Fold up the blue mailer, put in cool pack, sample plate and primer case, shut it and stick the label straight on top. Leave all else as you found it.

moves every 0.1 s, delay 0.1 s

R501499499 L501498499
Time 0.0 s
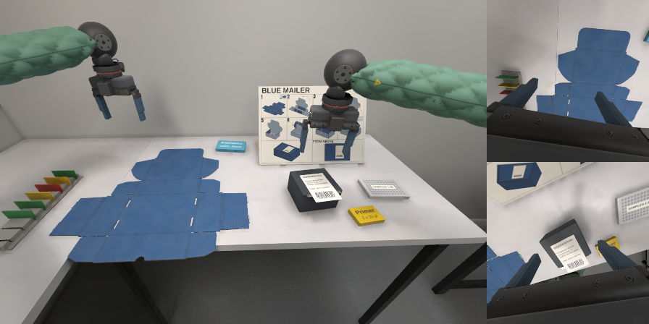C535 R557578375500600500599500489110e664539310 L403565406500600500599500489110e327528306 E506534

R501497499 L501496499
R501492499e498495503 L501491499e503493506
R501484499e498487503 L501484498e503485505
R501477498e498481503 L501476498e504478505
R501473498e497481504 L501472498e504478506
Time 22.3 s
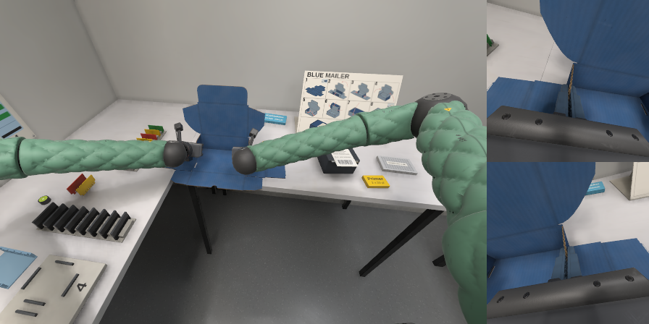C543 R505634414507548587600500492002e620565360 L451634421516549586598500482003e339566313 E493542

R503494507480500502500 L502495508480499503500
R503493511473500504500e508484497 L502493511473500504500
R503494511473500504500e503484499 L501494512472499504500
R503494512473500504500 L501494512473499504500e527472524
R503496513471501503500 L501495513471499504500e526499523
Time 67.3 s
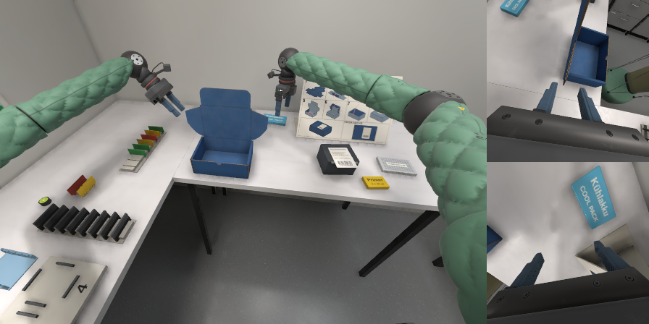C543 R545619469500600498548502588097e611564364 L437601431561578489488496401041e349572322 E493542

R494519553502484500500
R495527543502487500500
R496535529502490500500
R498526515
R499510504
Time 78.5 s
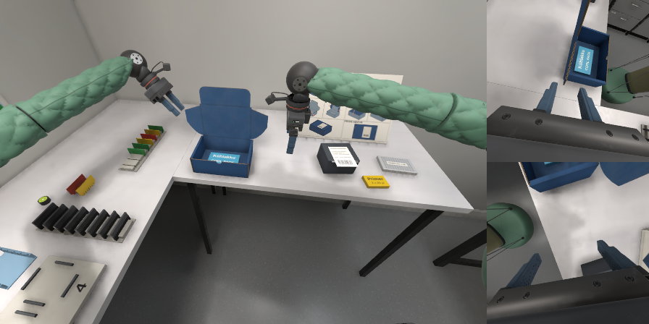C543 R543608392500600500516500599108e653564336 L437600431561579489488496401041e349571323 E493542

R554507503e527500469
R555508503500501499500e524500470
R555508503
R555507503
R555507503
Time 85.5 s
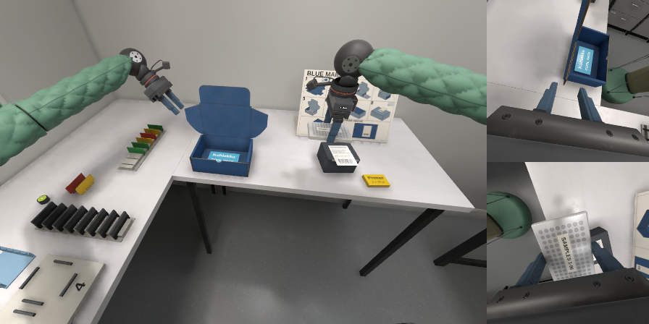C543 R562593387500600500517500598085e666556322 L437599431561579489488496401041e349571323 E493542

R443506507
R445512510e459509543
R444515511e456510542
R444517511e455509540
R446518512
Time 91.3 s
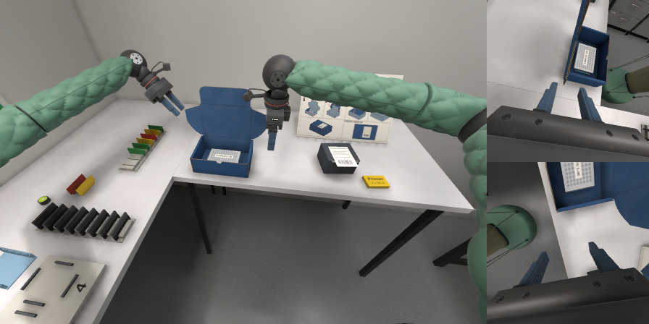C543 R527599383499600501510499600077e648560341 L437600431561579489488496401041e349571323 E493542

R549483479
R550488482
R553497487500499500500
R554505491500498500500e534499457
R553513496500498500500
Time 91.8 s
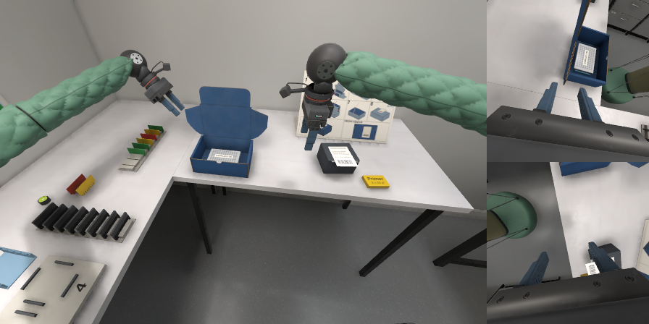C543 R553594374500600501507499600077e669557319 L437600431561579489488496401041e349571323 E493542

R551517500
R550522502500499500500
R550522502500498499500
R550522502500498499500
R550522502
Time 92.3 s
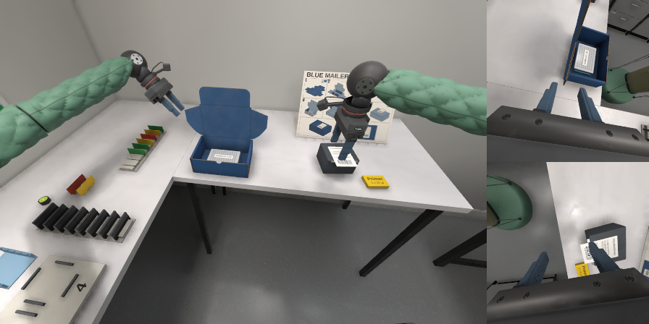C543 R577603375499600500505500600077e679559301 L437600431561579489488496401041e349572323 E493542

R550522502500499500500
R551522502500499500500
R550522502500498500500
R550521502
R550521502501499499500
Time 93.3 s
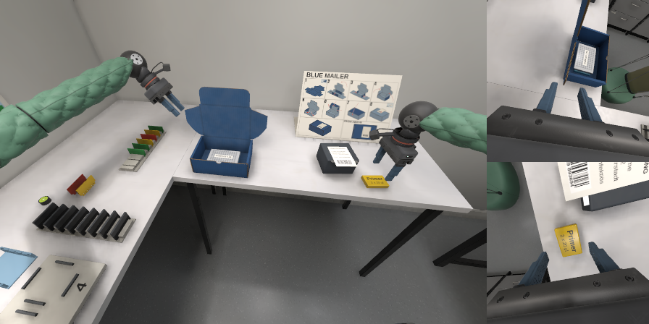C543 R625631378500600500500500600077e690556271 L436600432561579489488496401041e348572324 E493542

hold
hold
hold
hold
R499498499
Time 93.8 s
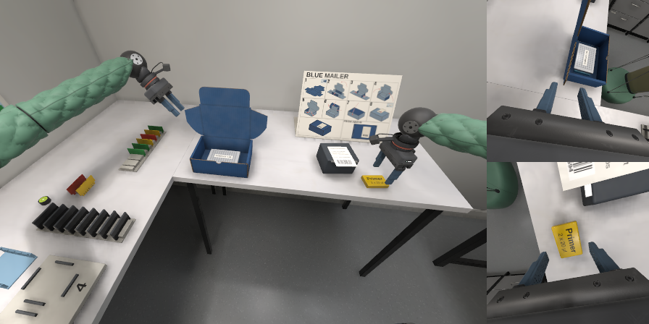C543 R626634378500600500500500600077e691557271 L436600432561579489488496401041e348572323 E493542

R498498499
hold
hold
hold
R497510501
R495522502
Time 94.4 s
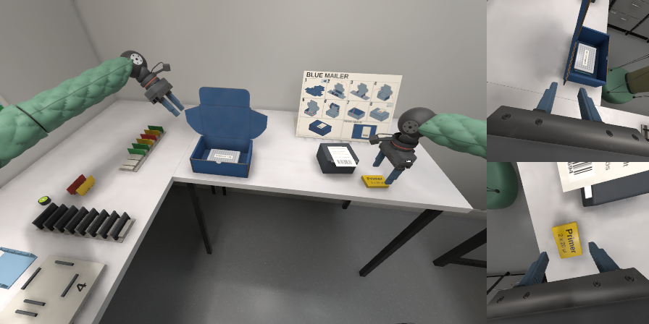C543 R626634378500600500500500600077e691557271 L436600432561579489488496401041e348572323 E493542

R496524501
R498516500
R499511498
R499508498
hold
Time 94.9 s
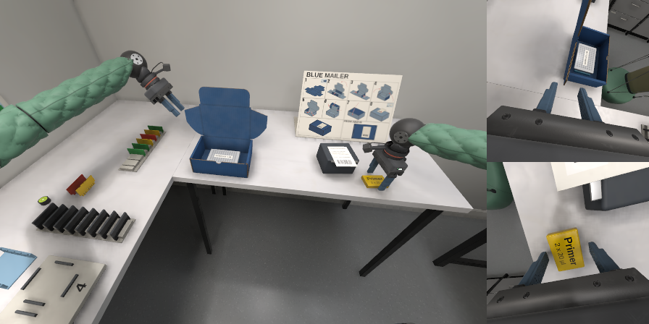C543 R624644379500600500500500600077e690559274 L436600432561579489488496401041e348572323 E493542

R499500500
hold
R500499499500500500474
hold
hold
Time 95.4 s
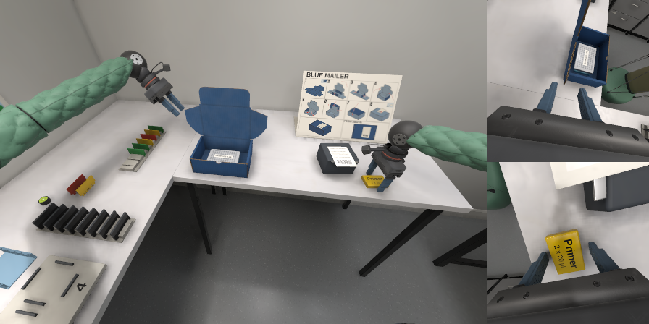C543 R624645379500600500500500600067e690559274 L436600432561579489488496401041e348572323 E493542

hold
hold
hold
R499475499500500500496
R499453499
R499440499
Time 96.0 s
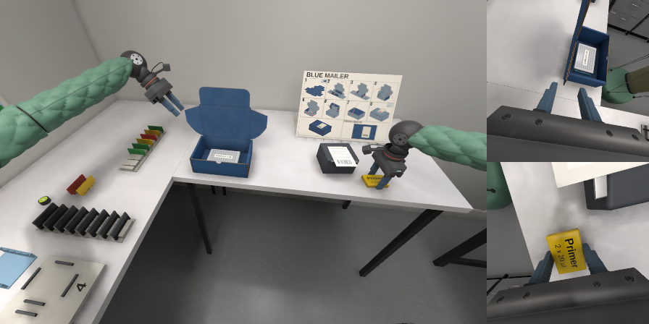C543 R624642379500600500500500600054e690559273 L436600432561579489488496401041e348572323 E493542

R499442499
R497441500500501500500
R492444500
R479454502500501499500e495498522 Le506502505
R464465505500502500500
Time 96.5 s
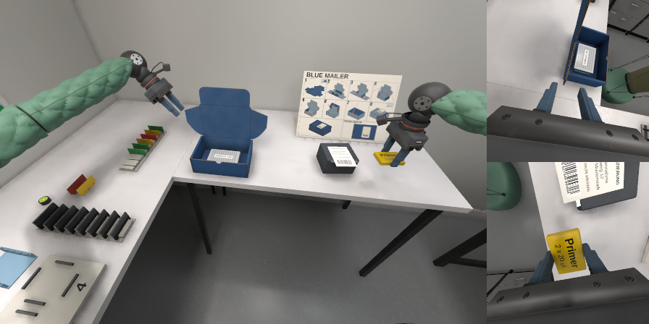C543 R623613379500600500501500600054e691555271 L436600432561579489488496401041e348572324 E493542

R450479509
R444493509500501500500
R443504509500501500500
R445505508500502500500
R446505508e477509550
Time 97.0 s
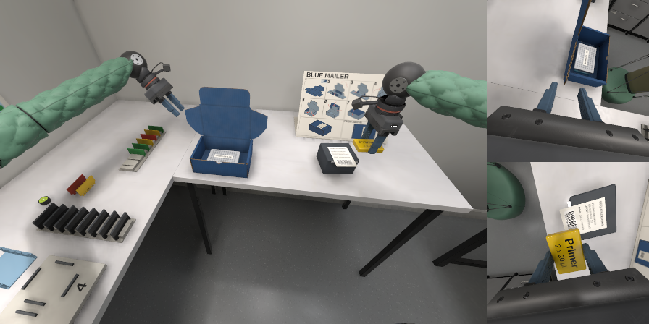C543 R597606384500600500504500600054e683558294 L436600432561579489488496401041e349572323 E493542

R445504508500502500500e475509550
R443504509e470509553
R443504509e469510551
R445505509500501500500
R445505509501502500500
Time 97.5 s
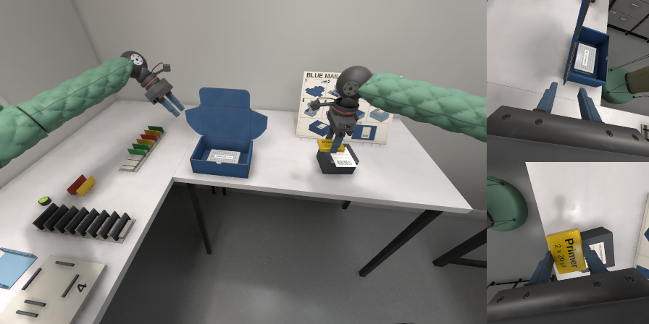C543 R569609389500600500506500600054e670562317 L437600431561579489488496401041e349572323 E493542

R445504509501502501500
R445504508
R444504508500501500500e459508544
R443504509500502500500e455507544
R445504509e455507540
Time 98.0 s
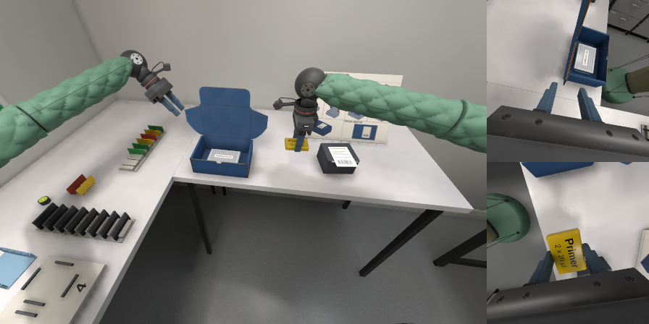C543 R544612393500600500509500600054e655566334 L437600431561579489488496401041e349571323 E493542

R445505509500501500500
R446504508500501500500
R445504508501502500500
R445504509
R445504509501501501500e448506529
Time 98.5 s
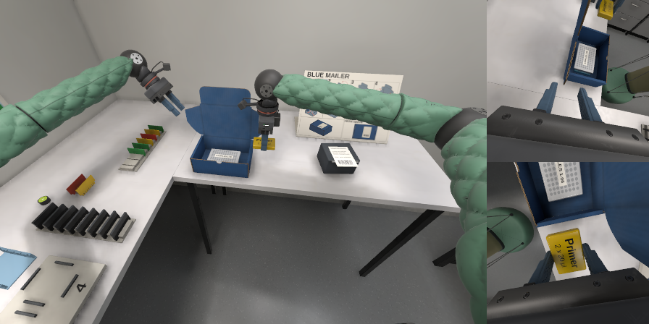C543 R513615398500600500512500599054e628570355 L437600431561579489488496401041e349571323 E493542

R446504509500502501500
R445504509
R446506509500501500500
R450505508501501500500
R468502504
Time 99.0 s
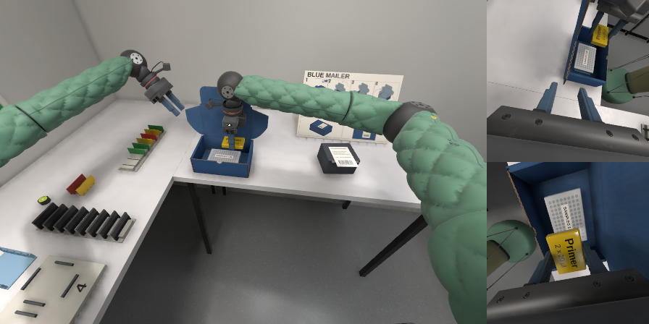C543 R485618404500600500514500599054e602572366 L437600431561578489488496401041e349571322 E493542

R489499501
hold
hold
hold
hold
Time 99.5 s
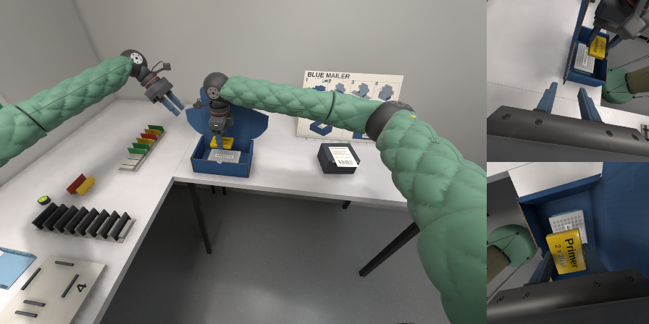C543 R479619404500600501515499599054e600572367 L437600431561579489488496401041e349571322 E493542

R501499499
R502499499
hold
hold
hold
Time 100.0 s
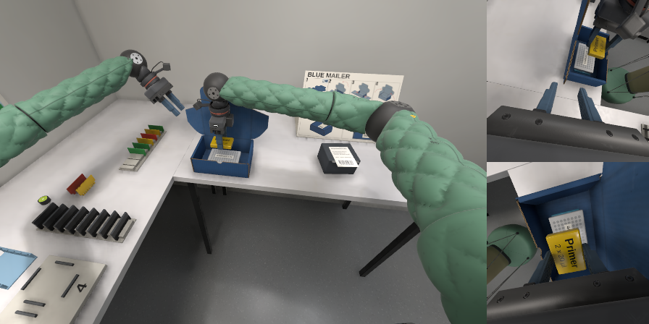C543 R479619404500600501515499599054e600572367 L437600431561578489488496401041e349571322 E493542

hold
R501517503e495509500
R502534507e495516499
R503538505
R502527502
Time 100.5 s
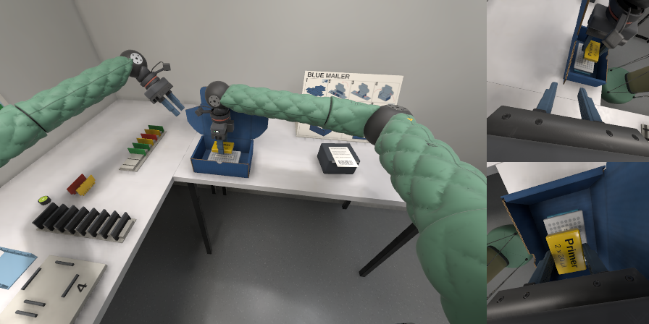C543 R480629406500600500515500599054e600576366 L437600431561578489488496401041e350571322 E493542

R501518499
R500512499500500500516
hold
R501501499
hold
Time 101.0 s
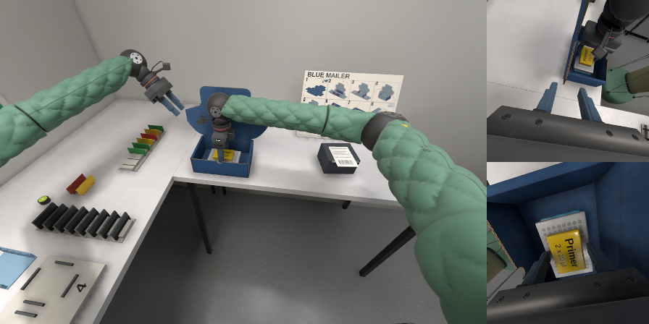C543 R480636407500600500515500599070e599579366 L437600431561578489488496401041e349571322 E493542

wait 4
R501498499
hold
hold
R501485499
R501472499
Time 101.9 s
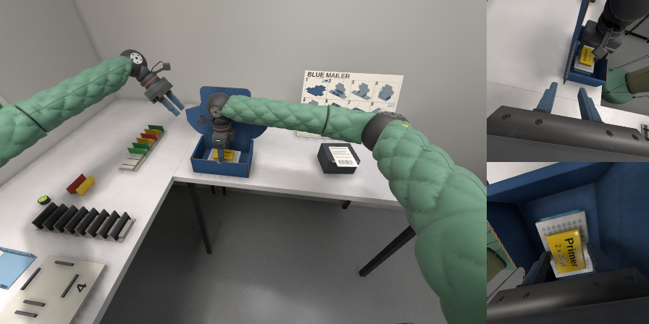C543 R480636406500600500515500599070e600579366 L437600431561578489488496401041e349571322 E493542

R501464499
R504467497500500501470e501486502
R520472495500500505500
R537476492501501509500
R548481489501501511500
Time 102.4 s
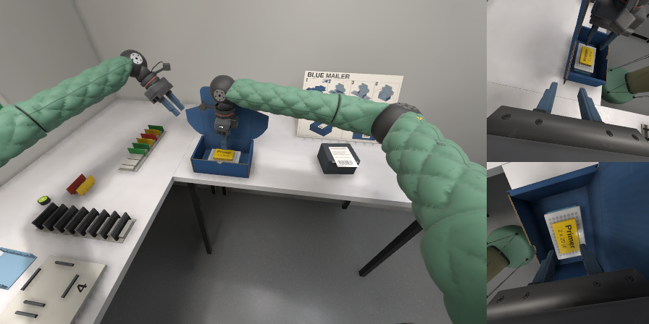C543 R485620405496600501515500599040e604573366 L437600431561578489488496401041e350571322 E493542

R548480488501500512500
R547481489501500512500
R547480489501500512500e554501467
R547480489501500512500
R547479490500500512500
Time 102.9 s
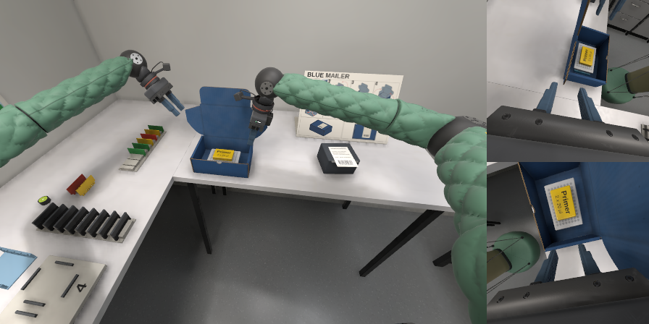C543 R511610400473596504515501599040e640574346 L437600431561578489488496401041e349571322 E493542

R547479493500500513500
R543480501501500514500
R532482519501500516500
R517485536501500517500e509508489
R501490548501501516500e492511506
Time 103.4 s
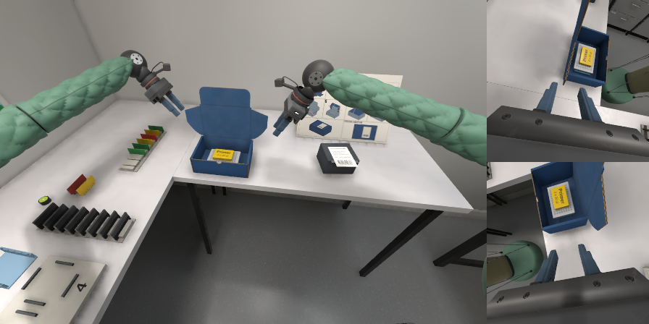C543 R529601404451587505515503599040e657574331 L437600431561579489488496401041e349572323 E493542

R490494548502501513500
R489497531
R495498511501500503500
hold
hold
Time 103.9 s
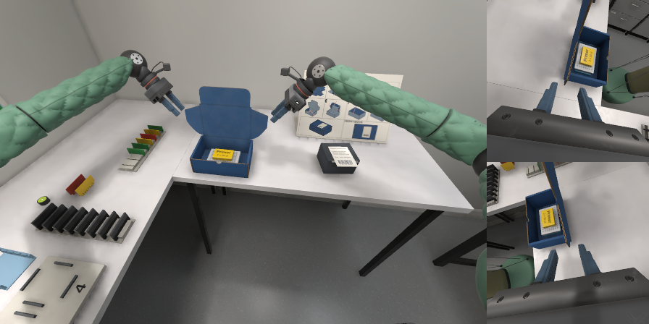C543 R527600419438578506515504599040e654578332 L437600431561579489488496401041e349571322 E493542

hold
hold
R498500500
R496499499 L498499499
hold
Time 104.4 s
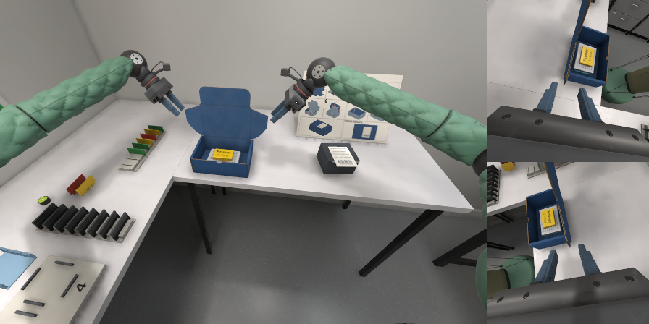C543 R526600419438578506515504599040e654578333 L437600431561579489488496401041e349571323 E493542

R498498498 L498498498
hold
hold
R491510501 L510511498
R482522502499499500484 L520522497499501500484
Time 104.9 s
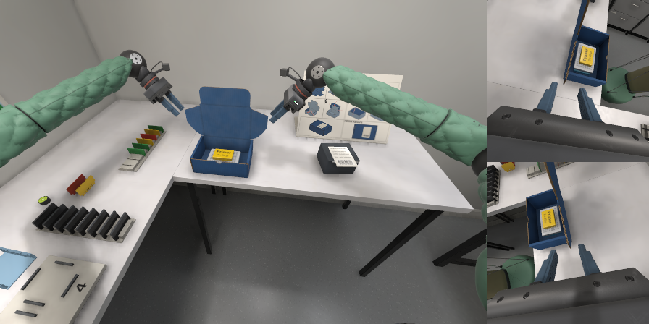C543 R526600419438578506515504599040e654578333 L437600431561579489488496401041e349572323 E493542

R479526502 L524526497
R484519502 L518519499
R491510500 L510509498500500500500
hold
hold
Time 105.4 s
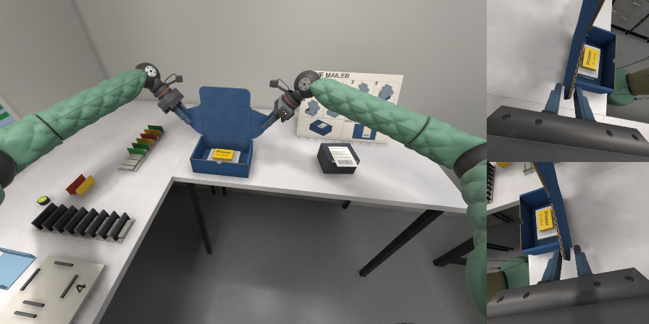C543 R518610420438578505514505599024e649583336 L446610430561579488487494401025e353577325 E493542

R500498499500500500476 L499499498500500500476
hold
hold
hold
R499499499
hold
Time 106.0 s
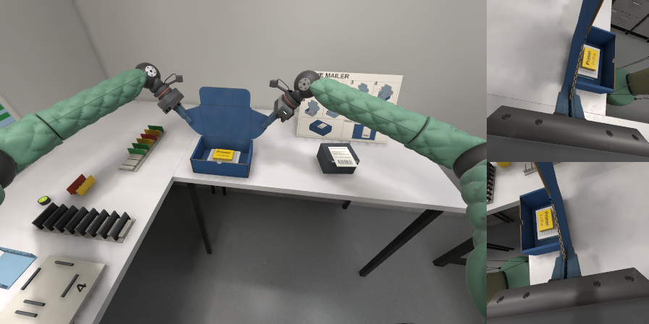C543 R519610421438578505514505599002e648584337 L446610430561579488487495401003e353577325 E493542

hold
R498498494501511499500e502496499 L499499494500489501500e492499493
R496498489501523498500 L499499489501476501500e478497481
R493498484501532498500 L500499483502467502500
R491499483501536498500e498512498 L501499482501464502500
R490499486501537498500e490519504 L504499484501464502500
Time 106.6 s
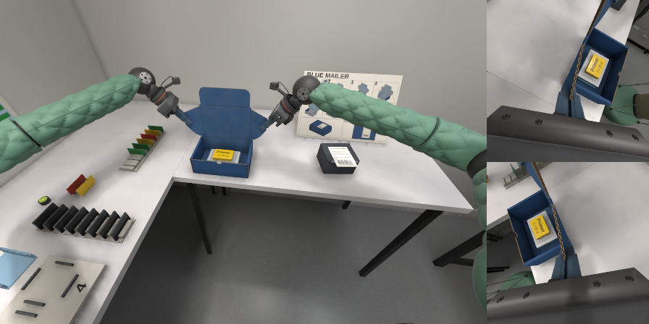C543 R517610416444579525545504589002e652581334 L446610426560579510521496402003e344575317 E493542

R489499488501536498500 L506499486501464501500
R488499490501536499500 L508500486501464501500
R486500490501536499500 L510500486501465501500e500513497
R485500491501536499500 L512500487501465501500e511534504
R484500493501537499500 L513501489501463500500e517533511
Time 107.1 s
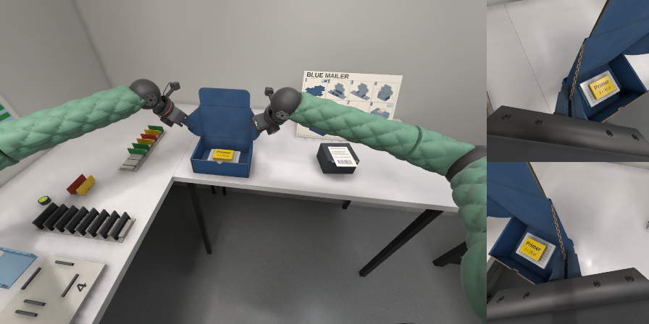C543 R512609411473579555590501544002e645587339 L449609420540580545575500434003e335572308 E493542

R483500496501538500500e448509534 L515501491501462500500
R483500498501537500500e445506534 L516501493501464500500
R486501498502532501500e450506527 L514501494502469499500
R489502496506523501500e463509517 L511503494505477498500
R493506493513514499500 L506507492512486497500
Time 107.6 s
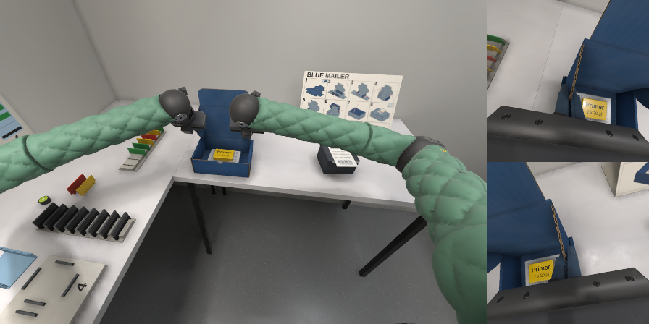C543 R505610409511577563598500482002e622591354 L456610416506577564600500491003e345582316 E493542

R496510489521506498500 L502511488520495496500
R497514485527501496500 L499516486527500496500
R498517485530498495500 L498518486530502497500
R500518488530495493500e505518491 L497519489531504498500e488540464
R503518491528492491500e510511490 L495520492529508501500e487534463
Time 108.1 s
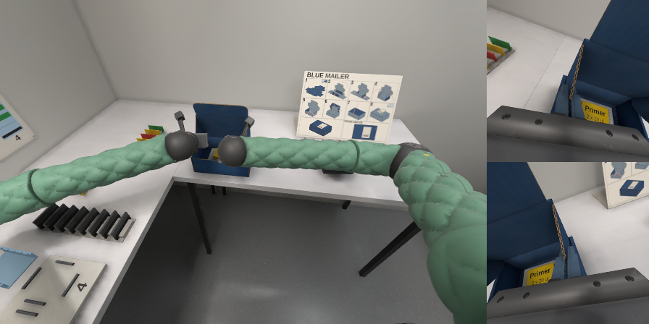C543 R503617404519543588597505477002e618597354 L456617411505544590600495496003e342597307 E493542

R504513493520492491500 L496515494522509503510e490523471
R503506496511495495500 L498508495
L500502497503501501500
hold
L498496488499500502528
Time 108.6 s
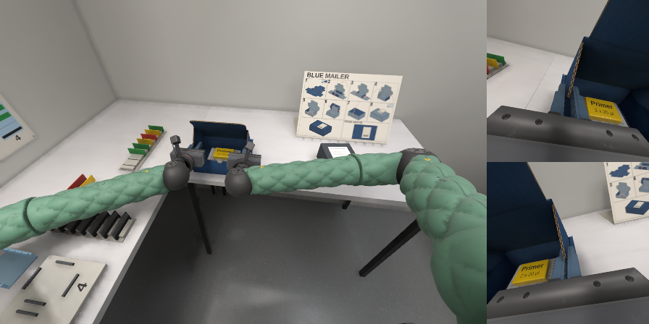C543 R504622402513520597599500487002e622599351 L455622409513520597599500487013e337607295 E493542

L492488468496501504500
L483481460491503509500e476476481
L474475470484506517500e476469483
L472472484479509523530e482471490
L478470492477513525500e491476500
